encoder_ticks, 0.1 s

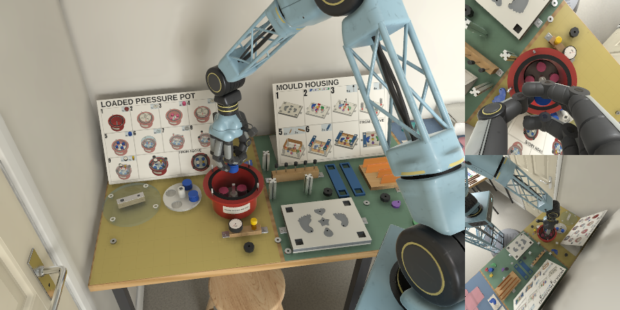R joints 35 39 17 101 -11 48 -91, 663 -238 176, -8 8 -99, 23 97 6, 29, tips 0 -26 175, 30 -20 143, 0 26 178, -30 -20 143. Torso joints 560. Camera 137 536 974, 43 -64 -64, -85 -53 -4
2446,2491,2239,3193,1926,2598,1016,29,0,-26,175,30,-20,143,0,26,178,-30,-20,143,560

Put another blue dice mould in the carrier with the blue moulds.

2395,2539,2246,3090,1910,2652,1021,14,0,-19,173,30,-20,143,0,15,174,-30,-21,143,560
